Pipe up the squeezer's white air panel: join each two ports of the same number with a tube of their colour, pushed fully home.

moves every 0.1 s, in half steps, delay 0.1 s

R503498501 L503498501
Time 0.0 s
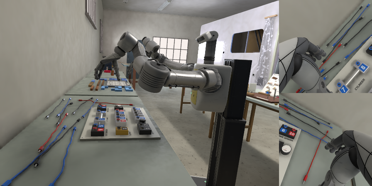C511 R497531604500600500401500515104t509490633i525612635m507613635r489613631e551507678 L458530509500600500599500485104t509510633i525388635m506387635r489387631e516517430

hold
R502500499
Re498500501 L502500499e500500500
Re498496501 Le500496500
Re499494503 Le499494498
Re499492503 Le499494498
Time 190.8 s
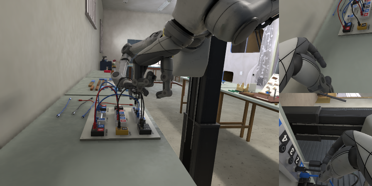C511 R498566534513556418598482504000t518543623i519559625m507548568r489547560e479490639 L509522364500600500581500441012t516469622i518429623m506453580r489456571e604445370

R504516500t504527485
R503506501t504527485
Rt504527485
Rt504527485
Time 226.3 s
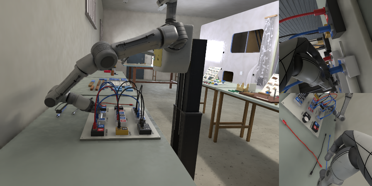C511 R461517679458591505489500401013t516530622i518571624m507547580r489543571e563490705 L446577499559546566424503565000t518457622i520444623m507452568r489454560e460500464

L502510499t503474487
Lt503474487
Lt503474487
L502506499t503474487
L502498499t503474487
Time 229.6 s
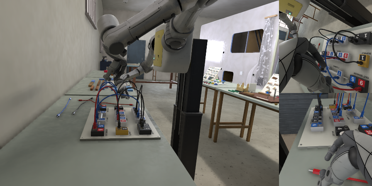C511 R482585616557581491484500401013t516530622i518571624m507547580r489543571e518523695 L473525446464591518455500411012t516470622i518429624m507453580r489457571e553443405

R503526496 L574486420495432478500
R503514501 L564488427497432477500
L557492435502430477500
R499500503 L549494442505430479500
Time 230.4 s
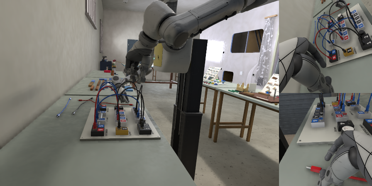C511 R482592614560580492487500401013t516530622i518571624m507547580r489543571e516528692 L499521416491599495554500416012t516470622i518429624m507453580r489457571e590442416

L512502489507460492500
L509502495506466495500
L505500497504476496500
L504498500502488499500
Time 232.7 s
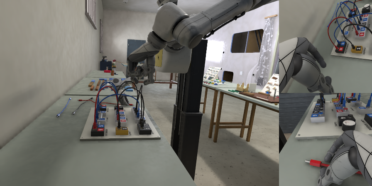C511 R482597615559580492487500401005t517536621i519565622m507547579r489543570e516530690 L502522413500600500581500441012t516470622i518429624m507453580r489457571e595440420

Rt500510497i501491496m500500497r500501497
Rt501517494i503484492r500500497
Rt502521492i504481490m500500497r500500497
Rt501515495i503486494m500500497r500500497
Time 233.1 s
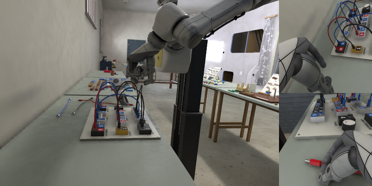C511 R482598615559580492487500401000t519542619i520559620m507547576r489544568e516530690 L502522413500600500581500441012t516470622i518429624m507453580r489457571e595440420

Rt500509497i501492497m500500497
Rt500507499i501494499m500500497r500501497
Rt500508498i501494498m500500497r500501497
Rt500508498m500500497r500501497
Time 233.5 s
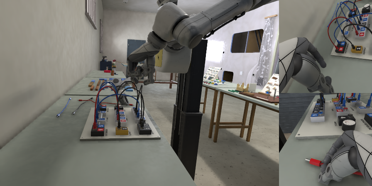C511 R482597615559580492487500401000t518542621i520559621m507547572r489545564e516530690 L502522413500600500581500441012t516470622i518429624m507453580r489457571e595440420

Rt501509497i502492497m500500497r500501497
R503498501t501509497m500501497
R501484497499498503500t501512495i502489495r500501498
R498464492500496504500t501511495m500501499
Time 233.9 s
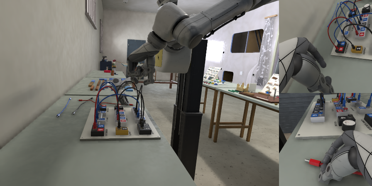C511 R482597615559580492487500401000t518543622i521559622m507548568r489546561e516530690 L502522413500600500581500441012t516470622i518429624m507453580r489457571e595440420

R492450475503490514500t501510496i501490496
R489448456503482528500t501510496
R485458440500476540500t501510496e470502490
R485472429498472546500t501512495i500489495
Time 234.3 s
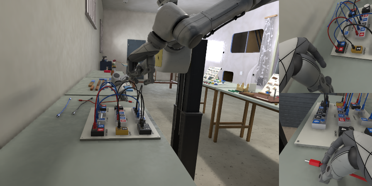C511 R479588608547588499497501400000t518542622i521558623m507548568r489546560e513526692 L502522413500600500581500441012t516470622i518429624m507453580r489457571e595440420

R486476424498468548500t501512495
R490472422493464548500t501513495
R491464424489464546500t502516493i503487492
R493456423489462544500t502519492i503484491
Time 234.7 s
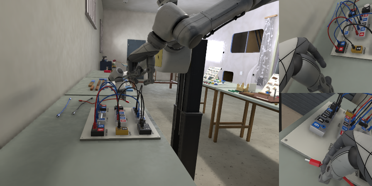C511 R475582591512599504522501402000t518542623i519557623m507548568r489546560e504530687 L502522413500600500581500441012t516470622i518429624m507453580r489457571e595440420

R494450422485460541500t502521490i504482489
R497446423483458538500t503523489i505480487
R500442424480458537500t503526486i505477484
R500442424478460536500t503526486
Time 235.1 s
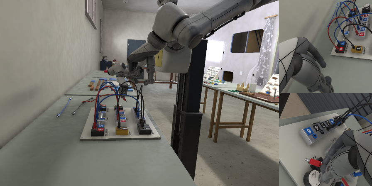C511 R472572574482598492549503413000t518542623i519557623m507548568r489546560e493533678 L502522413500600500581500441012t516470622i518429624m507453580r489457571e595440420

R496448426475462535500t503526486
R494454427472464537500t503526487
R495470433467472537500t503526487
R494486440465480533500t503526487
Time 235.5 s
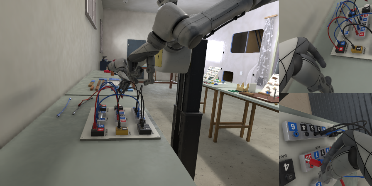C511 R470561556461586467571504429000t518542623i520557623m507548568r489546560e484536669 L502522413500600500581500441012t516470622i518429624m507453580r489457571e596440420

R495506451466486531500t503526486
R494524461469492527500t503526486
R495538473477496521500t503526486
R498546483483498515500t503526486
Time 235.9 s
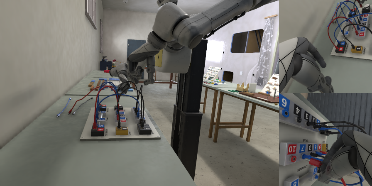C511 R467562544449566445576505435000t518542623i520557623m507548568r489546560e490542666 L503522413500600500581500441012t516470622i518429624m507453580r489457571e596440420

R500544491490500507500t503526486
R501534497495500503500t503526486e515506504
R501518502t503525487i505479485
Rt502519491i503483490m500501499r500501499
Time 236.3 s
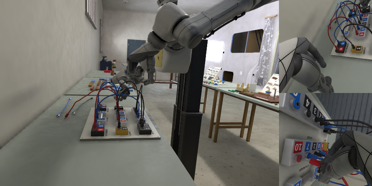C511 R467570542446560441576505436000t518542623i520557623m507548568r489546560e497546666 L502522413500600500581500441012t516470622i518429624m507453580r489457571e596440420

R502500504t501514494i502488494
Rt501513494i502489494
Rt501513494
Rt501513494r500500501
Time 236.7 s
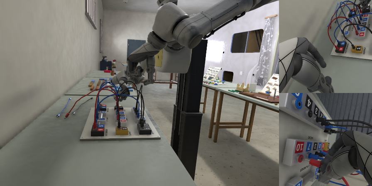C511 R467570542446560441576505436000t518542623i520557624m507549567r489547559e497546667 L502522413500600500581500441012t516470622i518429624m507453580r489457571e596440420

Rt502513494
Rt502513494m500500501
Rt502513494
Rt502513494
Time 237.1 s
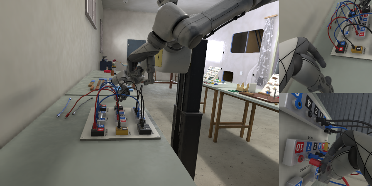C511 R467571542446560441576505436000t518543623i520557624m507549567r489547560e497546667 L502522413500600500581500441012t516470622i518429624m507453580r489457571e596440420

Rt502513494
Rt502513494
Rt502513494
Rt502513494
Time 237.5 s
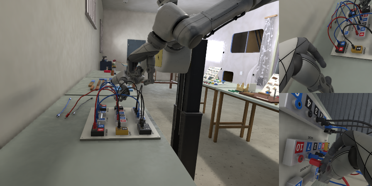C511 R467570542446560441576505436000t518543623i520557624m507549568r489547560e497546667 L502522413500600500581500441012t516470622i518429624m507453580r489457571e596440420

Rt502513494
Rt502513494
Rt502513494
Rt502513494
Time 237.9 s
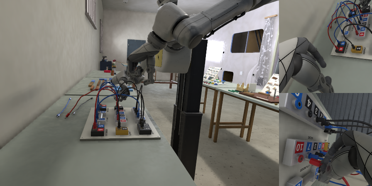C511 R467570542446560441576505436000t518543623i520557624m507549568r489547560e497546667 L502522413500600500581500441012t516470622i518429624m507453580r489457571e596440420

Rt502513494
Rt502513494
Rt502513494
Rt502513494
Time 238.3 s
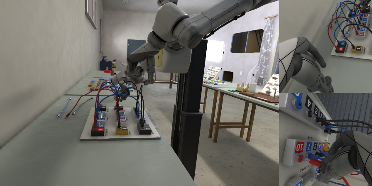C511 R467570542446560441576505436000t518543623i520557624m507549568r489547560e497546667 L502522413500600500581500441012t516470622i518429624m507453580r489457571e596440420

R503500505498500505500t502513494
R505502506495500512500t502513494
R506504508493500513500t502513494
R505504506494500510500t502513494
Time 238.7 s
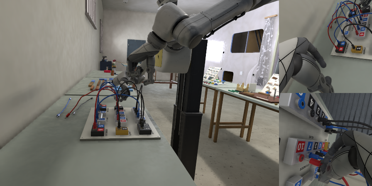C511 R467571542443556439576507435000t518543623i520557624m507549568r489547560e499546668 L502522413500600500581500441012t516470622i518429624m507453580r489457571e596440420

R504504504496500506500t502513494
R502506504t502513494
R501506502t502513494
R501506502t502513494
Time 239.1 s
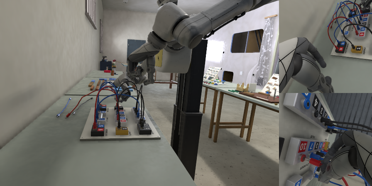C511 R467572543441552438576509435000t518543623i520557624m507549568r489547560e502546669 L502522413500600500581500441012t516470622i518429624m507453580r489457571e595440420

R501506502t502513494
R502506504t502513494
Rt502513494
Rt502513494
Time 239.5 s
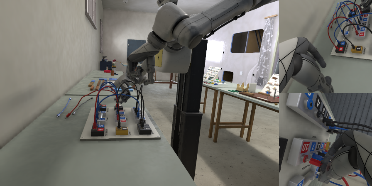C511 R468574543441552438576508435000t518543623i520557624m507549568r489547560e502546669 L502522413500600500581500441012t516470622i518429624m507453580r489457571e595440420

Rt502513494
Rt502513494
Rt502513494
R503492501t502513494
R503484501t502513494
R501486502t502513494
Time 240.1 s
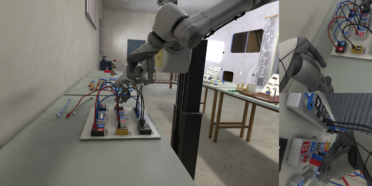C511 R468573543441552438576508435000t518543623i520557624m507549568r489547560e502546669 L502522413500600500581500441012t516470622i518429624m507453580r489457571e595440420

Rt502513494
Rt502513494
Rt502513494
Rt502513494
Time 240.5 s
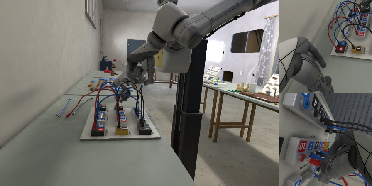C511 R467571543441552438576508435000t518543623i520557624m507549568r489547560e502546669 L502522413500600500581500441012t516470622i518429624m507453580r489457571e595440420

Rt502513494
R503502501t502513494
R503504501t502513494
R501506502t502513494
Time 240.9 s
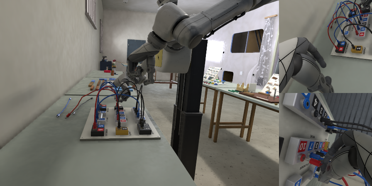C511 R468572543441552438576508435000t518543623i520557624m507549568r489547560e502546669 L502522413500600500581500441012t516470622i518429624m507453580r489457571e596440420

R501506502t502513494
R502506504t502513494
R502504504t502513494
Rt502513494
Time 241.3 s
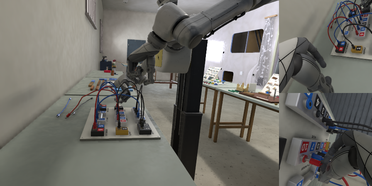C511 R467573543441552438576508435000t518543623i520557624m507549568r489547560e502546669 L502522413500600500581500441012t516470622i518429624m507453580r489457571e596440420

Rt502513494
Rt502513494
Rt502513494
R501492502t502513494
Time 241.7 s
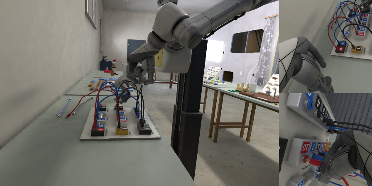C511 R467574543441552438576508435000t518543623i520557624m507549568r489547560e502546669 L502522413500600500581500441012t516470622i518429624m507453580r489457571e595440420

R501484502t502513494
R503484501t502513494
Rt502513494
Rt502513494
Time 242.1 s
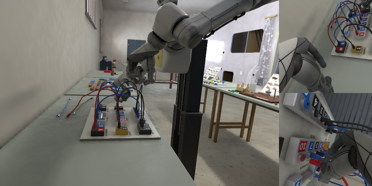C511 R468571543441552438576508435000t518543623i520557624m507549568r489547560e502546669 L502522413500600500581500441012t516470622i518429624m507453580r489457571e595440420

Rt502513494
Rt502513494
R502502504t502513494
R502504504t502513494
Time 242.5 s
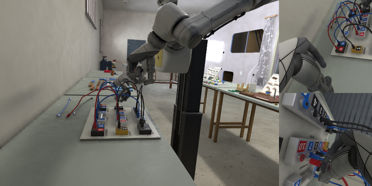C511 R468571543441552438576508435000t518543623i520557624m507549568r489547560e502546669 L502522413500600500581500441012t516470622i518429624m507453580r489457571e595440420

R502504504t502513494
R501504502t502513494
R501506502t502513494
R501508502t502513494
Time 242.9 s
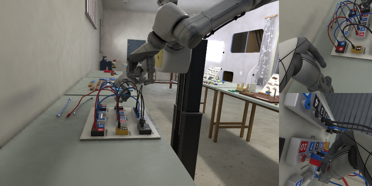C511 R468572543441552438576509435000t518543623i520557624m507549568r489547560e502546669 L502522413500600500581500441012t516470622i518429624m507453580r489457571e596440420

Rt502513494
Rt502513494
Rt502513494
Rt502513494
Rt502513494
R502504504t502513494
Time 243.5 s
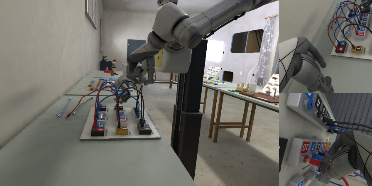C511 R467574543441552438576508435000t518543623i520557624m507549568r489547560e502546669 L502522413500600500581500441012t516470622i518429624m507453580r489457571e595440420

R502510504t502513494
R501514502t502513494
R501516502t502513494
R501516502t502514494i502488493
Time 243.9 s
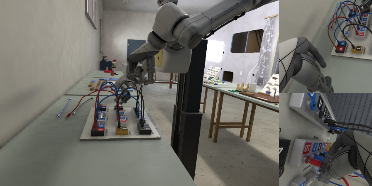C511 R467575543441552438576508435000t518543623i520557624m507549568r489547560e503547669 L502522413500600500581500441012t516470622i518429624m507453580r489457571e595440420

R504516503t502517492i503485491r500499500
R504512503t502519491i503483490
Rt503522489i504481488
Rt503524488i505479486
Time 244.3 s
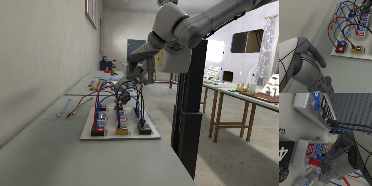C511 R468577543441552438576508435000t518542623i519557623m507549568r489547560e504547669 L503522413500600500581500441012t516470622i518429624m507453580r489457571e595440420

Rt503527486i505477484 L501498502
R501506502t503527486
R501500502t503527486
R501492502t503526486e492496502
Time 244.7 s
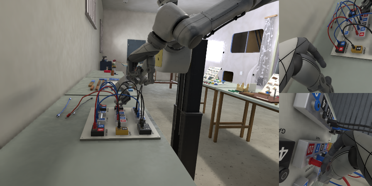C511 R468577543441552438576509435000t518542623i520557623m507549568r489546560e504547669 L502522413500600500581500441012t516470622i518429624m507453580r489457571e595440420

R501492502t502520490i503483489m500499502r500499502e492494502
Rt500505496i501498496m500496505r500499506
Rt498491499i498511500m500498510r500500508
Rt498488500i498514501m500500507r500498509
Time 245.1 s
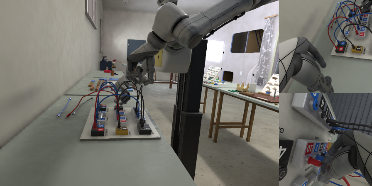C511 R467576543441553438576509435000t518543622i520558623m507547570r489545563e503546669 L502522413500600500581500441012t516470622i518429624m507453580r489457571e595440420

Rt498486500i498513501m500500504r500499505
Rt499494500i499505500m500500502r500498503
Rt500499500m500500503
R502498504i500499500
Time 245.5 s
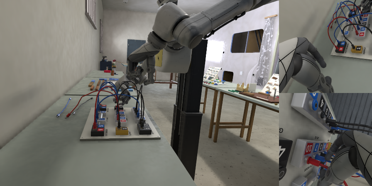C511 R468576543441552438576509435014t516529622i518572623m507546578r489544571e503546669 L503522413500600500581500441012t516470622i518429624m507453580r489457571e595440420

R512488514500498500500
R523476529500496500500
R522466538503484496500
R511460539504468494500
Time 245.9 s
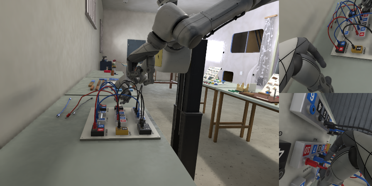C511 R470574545442552438577509436012t516531622i518571623m507547580r489543572e504544672 L502522413500600500581500441012t516470622i518429624m507453580r489457571e595440420

R487464527505454493500
R463474512508444494500
R449484497509440495500
R442490487508440498500
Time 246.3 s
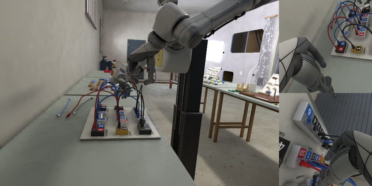C511 R469567551466558426593507463012t516531622i518571623m507547580r489543572e489535674 L502522413500600500581500441012t516470622i518429624m507453580r489457571e595440420

R436492483509442500500
R431496483509442504500
R423500485506444508500
R417506486504448512500
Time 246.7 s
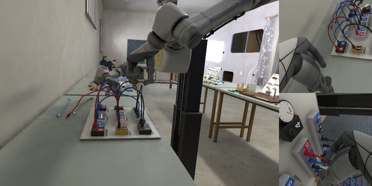C511 R457566548500562422599508507012t516531622i518571623m507547580r489543572e467529658 L502522413500600500581500441012t516470622i518429624m507453580r489457571e596440420

R411510484503452514500
R404512483500454518500
R398516484498456523500
R394522486497458526500
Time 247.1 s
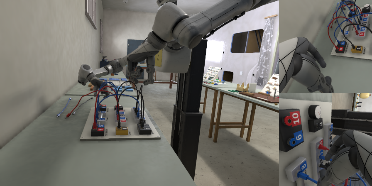C511 R438568545523564427589517542012t516531622i518571623m507547580r489543572e451521638 L502522413500600500581500441012t516470622i518429624m507453580r489457571e596440420

R393522484494462528500
R396522481493462530500
R408520477495462534500
R417516473495462538500
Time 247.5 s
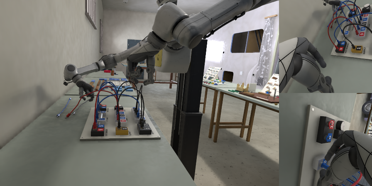C511 R416574541532565432568534565012t516531622i518571623m507547580r489543572e441511616 L502522413500600500581500441012t516470622i518429624m507453580r489457571e596439420

R430512468496462540500
R444508464496464540500
R459510463497468538500
R471512465497472535500
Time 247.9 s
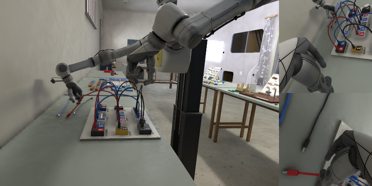C511 R401577534533571438536551578012t516531622i518571623m507547580r489543572e439503598 L502522413500600500581500441012t516470622i518429624m507453580r489457571e596439420

R483520466497476530500
R492530471497480524500
R500532478497488517500
R507528487500494509500
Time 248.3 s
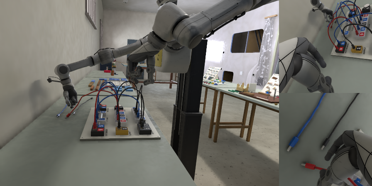C511 R396582527529576442510558581012t516531622i518571623m507547580r489543572e440502591 L502522413500600500581500441012t516470622i518429624m507453580r489457571e596439421

R509516495
hold
R502498504
hold
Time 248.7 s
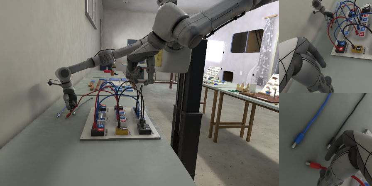C511 R396586525528577443505558581012t516531622i518571623m507547580r489543572e441504589 L502522413500600500581500441012t516470622i518429624m507453580r489457571e596439420

R503498501
R505502497501500497500
R508506494504498494500
R512508492503498492500
R515508495502498495500
